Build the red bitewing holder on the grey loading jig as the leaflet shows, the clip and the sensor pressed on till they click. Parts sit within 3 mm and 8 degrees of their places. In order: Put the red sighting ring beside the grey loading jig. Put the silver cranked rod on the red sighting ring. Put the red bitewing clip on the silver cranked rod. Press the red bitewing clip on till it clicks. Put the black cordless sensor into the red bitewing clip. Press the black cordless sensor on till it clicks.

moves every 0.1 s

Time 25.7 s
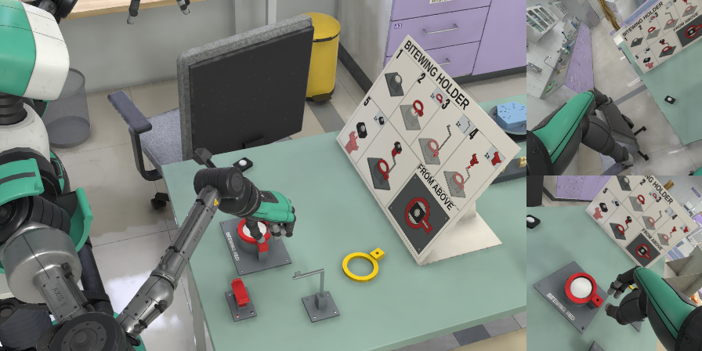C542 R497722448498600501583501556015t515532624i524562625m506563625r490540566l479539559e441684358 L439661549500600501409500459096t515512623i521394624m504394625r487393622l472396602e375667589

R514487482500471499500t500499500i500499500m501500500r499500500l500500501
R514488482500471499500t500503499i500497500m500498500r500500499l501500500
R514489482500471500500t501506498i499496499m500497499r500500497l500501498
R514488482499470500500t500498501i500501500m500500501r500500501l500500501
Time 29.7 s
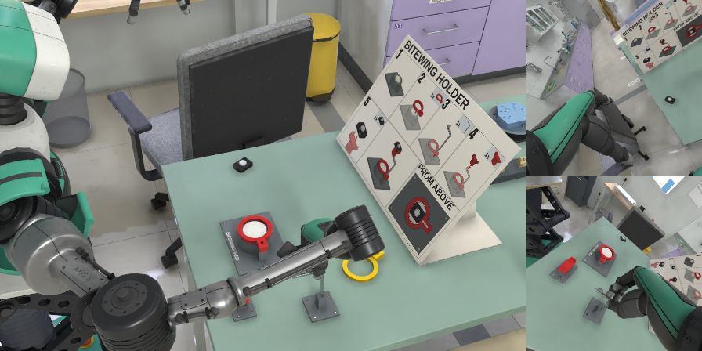C542 R517716423500600500469500595001t515540625i524556626m506555626r490540561l479540555e453676369 L439661550499600501409500459096t515512623i521394624m504394625r487393622l472396602e375667589

Rr500500497l500500498
R500499500
R500493500r500501497l500501498
R500485500
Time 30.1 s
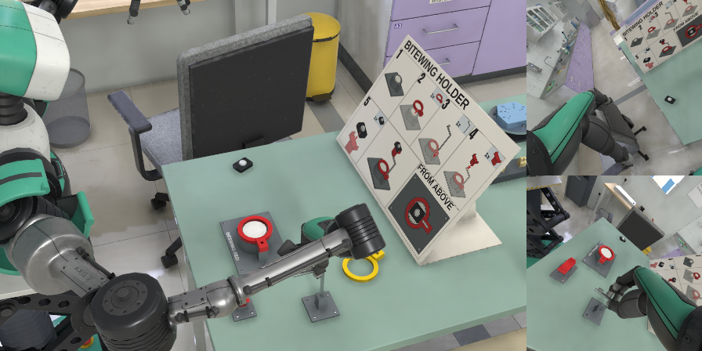C542 R517714422500600500469500595001t515540625i524556625m506555626r490541558l479540553e453676369 L439661550499600501409500459096t515512623i521394624m504394625r487393622l472396602e375667589

R499477500
R499474500500502500500r499501499l500501499
R497479503500507500500
R495486507500513500500
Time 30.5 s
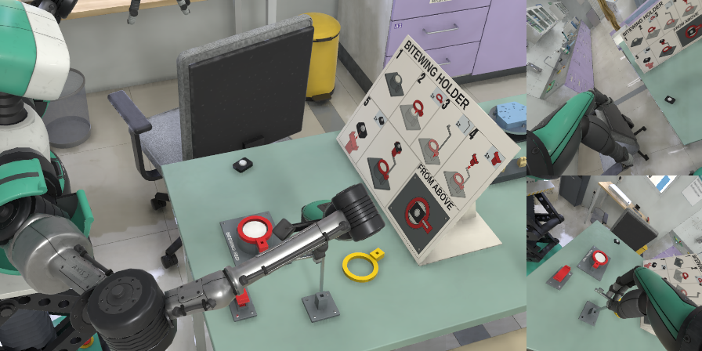C542 R517705424500600500476500597001t515540625i524556625m506555626r490542556l478542552e453674369 L439661550499600501409500459096t515512623i521394624m504394625r487393622l472396602e375667589

R491492511500521500500m500495498r500502499l500500499
R488494515501526500500
R487495516501528500500
R486496516501528500500
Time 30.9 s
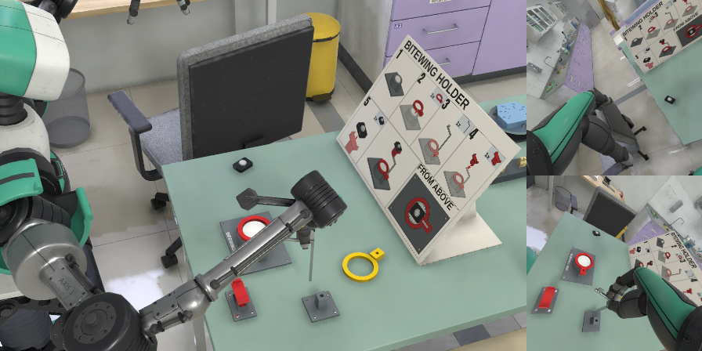C542 R512703430500600500514500599001t515540625i524556625m506555626r490543556l478542551e446678363 L439661549499600501409500459096t515512623i521394624m504394625r487393622l472396602e375667589

R486497517502528500500
R487497517502529500500
R487498517501529500500
R486498517501528500500
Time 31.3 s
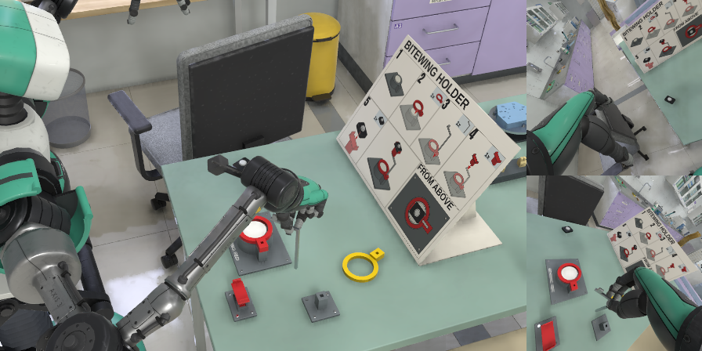C542 R506702437501600501554498584001t515540625i524556625m506555626r490543556l478542551e441682358 L439661549499600501409500459096t515512623i521394624m504394625r487393622l472396602e375667589

R486497517501528500500
R487497517501528500500
R487498518502529500500
R486499518502528500500e507488507
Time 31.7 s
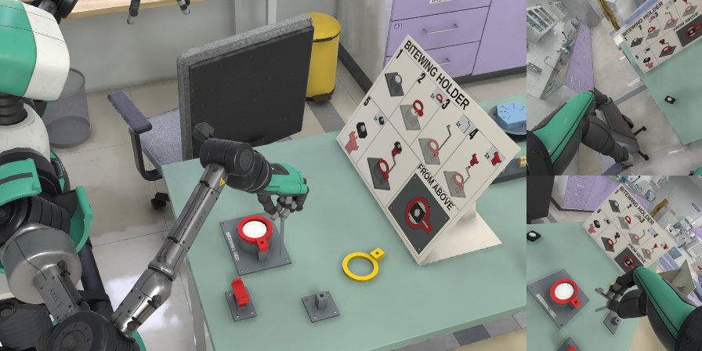C542 R500701444502600503584497555001t515540625i524556625m506555626r490543556l478542551e441681358 L439661549499600501409500459096t515512623i521394624m504394625r487393622l472396602e375667589

R486499518501525501500e509483509
R487499517501520500500
R490504513500511500500
R493506509500504501500
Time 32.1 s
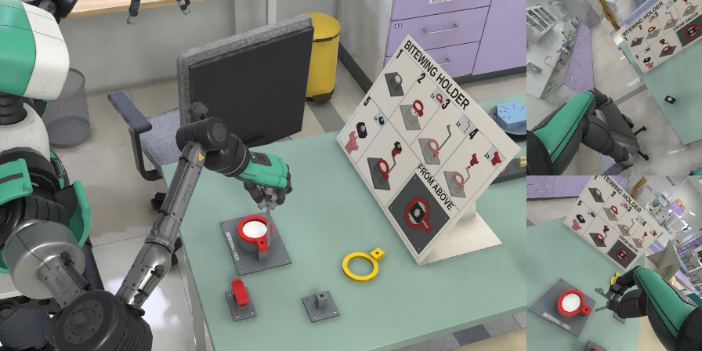C542 R495702451502600503594497534001t515540625i524556625m506555626r490543556l478542551e445675362 L439661550499600501409500459096t515512623i521394624m504394625r487393622l472396602e375667589

R496505504
hold
R500500500
R500501500
hold
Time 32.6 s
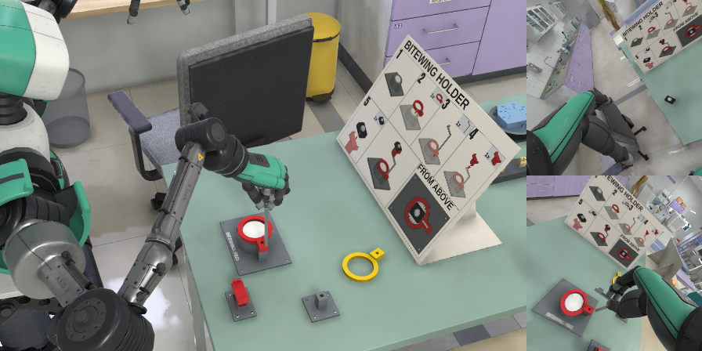C542 R495703451502600503594498533001t515540625i524556625m506555626r490543556l478542551e445675362 L439661550499600501409500459096t515512623i521394624m504394625r487393622l472396602e375667589

Rt500510497
hold
hold
R499499501
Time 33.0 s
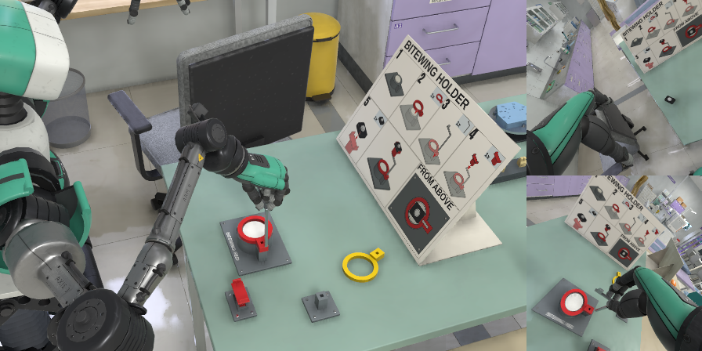C542 R495703451501600503594498534001t515540625i524555625m506555626r490543556l478542551e445675362 L439661550499600501409500459096t515512623i521394624m504394625r487393622l472396602e375667589

R498499504
R498500505
R498500505499500501500
R498500506
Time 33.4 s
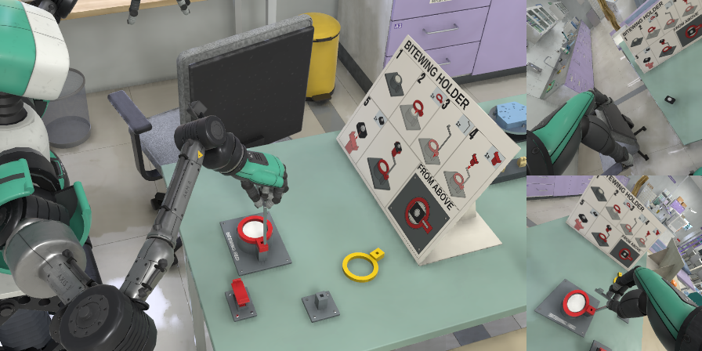C542 R494703453501600503594498534001t515540625i524555625m506555626r490543556l478542551e446674363 L439661550499600501409500459096t515512623i521394624m504394625r487393622l472396602e375667589

R498499506
R498500505
R498500504
R498500504
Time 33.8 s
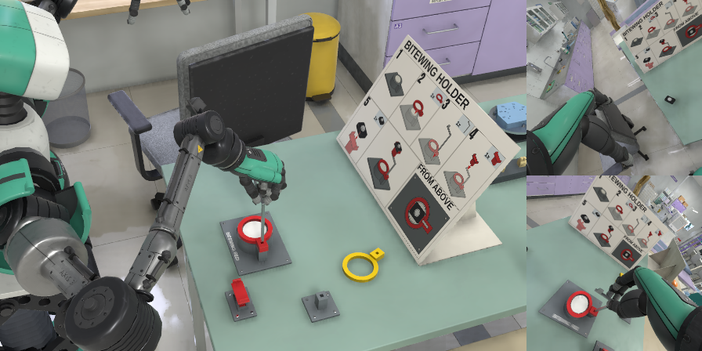C542 R493703455501600502594499534001t515540625i524555625m506555626r490543556l478542551e448672365 L439661550499600501409500459096t515512623i521394624m504394625r487393622l472396602e375667589

R498501502
R499502501
R500502500
R501502499
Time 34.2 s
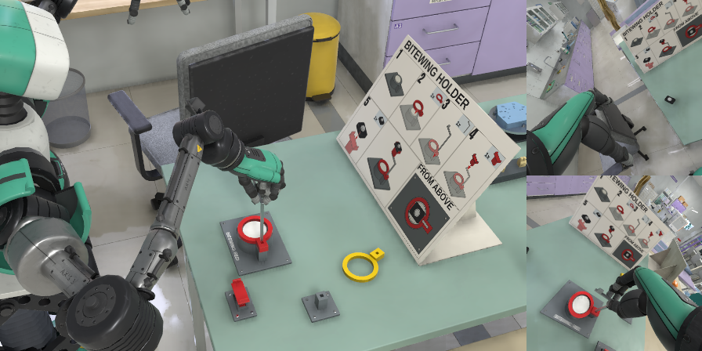C542 R493704456501600502594499534001t515540625i524555625m506555626r490543556l478542551e448672365 L439661550499600501409500459096t515512623i521394624m504394625r487393622l472396602e375667589

R501502499
R501502499
R500503500
R499504500
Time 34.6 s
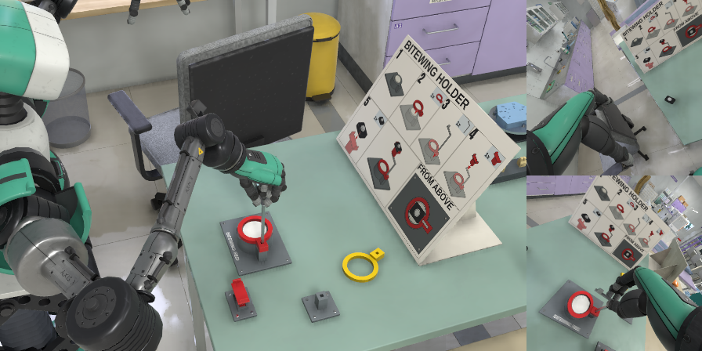C542 R493705456501600502594499534001t515540625i524555625m506555626r490543556l478542551e448673365 L439661550499600501409500459096t515512623i521394624m504394625r487393622l472396602e375667589

R499505500
R499505499
R499505499
R500505500
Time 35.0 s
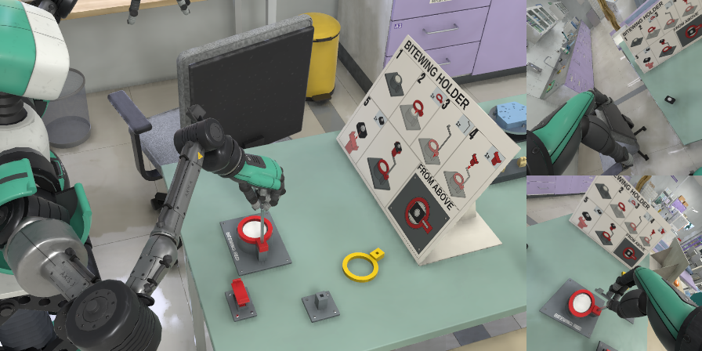C542 R493708456501600502594499534001t515540625i524555625m506555626r490543556l478542551e448674364 L439661550499600501409500459096t515512623i521394624m504394625r487393622l472396602e375667589

R500505500
R500505500
R500505500
R499505500
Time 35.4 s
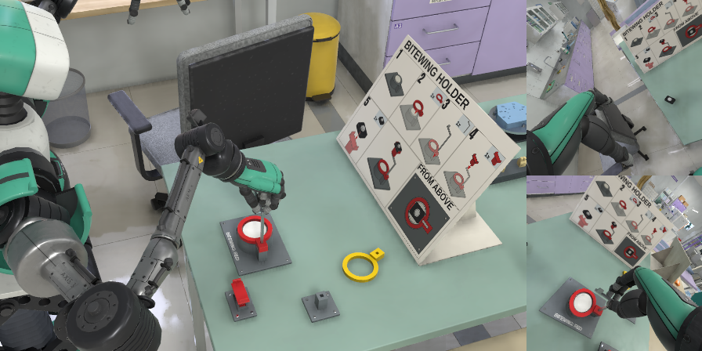C542 R493710456501600502594499533001t515540625i524555625m506555626r490543556l478542551e448675364 L439661550499600501409500459096t515512623i521394624m504394625r487393622l472396602e375667589

R499505500
R500505500
R500505500
R500505500
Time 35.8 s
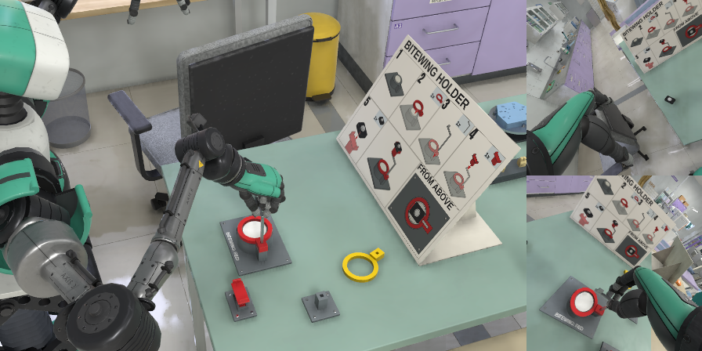C542 R493712456501600502594499534001t515540625i524555625m506555626r490543556l478542551e447675364 L439661550499600501409500459096t515512623i521394624m504394625r487393622l472396602e375667589

R500505500
R500505500
R500505499
R500504499
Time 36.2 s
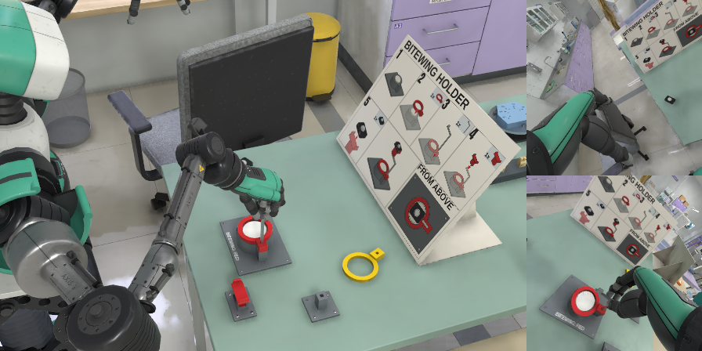C542 R493715456501600502594499533001t515540625i524555625m506555626r490543556l478542551e447676364 L439661550499600501409500459096t515512623i521394624m504394625r487393622l472396602e375667589

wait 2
Rt501507498i499497499m500496499
Rt500502500i500499500m500499500
Rt500499500i500501500m500501500
Rt500499500i500501500m500502500
Rt500498500i500502500m500502500
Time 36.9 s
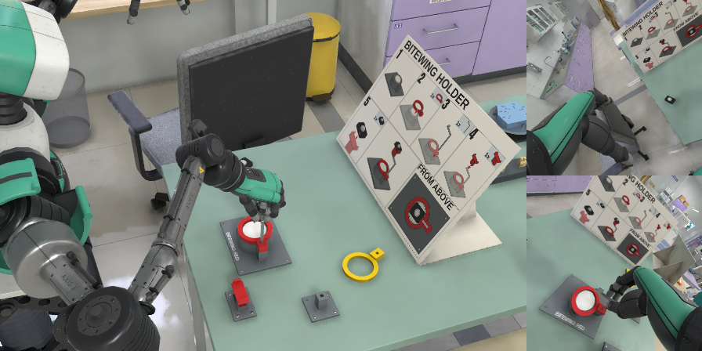C542 R493715456501600502594499534004t515538625i524557626m506557626r490543556l478542551e447676364 L439661550499600501409500459096t515512623i521394624m504394625r487393622l472396602e375667589

Rt500498500i500503500m500503500
Rt500497500i500503500
Rt500497499i500501500m500501499r500498504l500499503
Rt500499499i500499500r500499503
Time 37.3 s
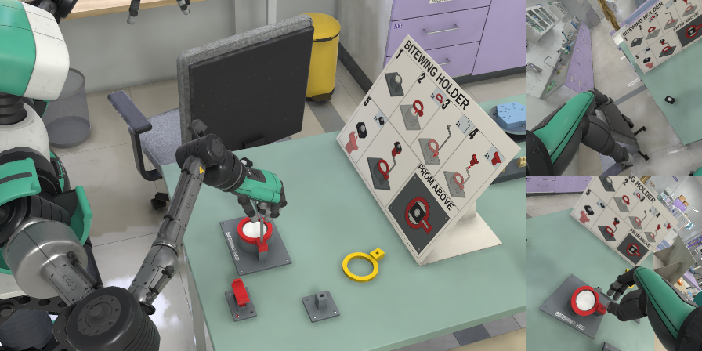C542 R493715456501600502594499534009t515535625i524559626m506559626r490542558l478541552e447676364 L439661550499600501409500459096t515512623i521394624m504394625r487393622l472396602e375667589

Rr500498507l501498506
R500498500t500498500i500502500m500503500r500499504
R500491500r500500504l500500503
R499484500500497500500t500497500i500503500r500500502l500500502
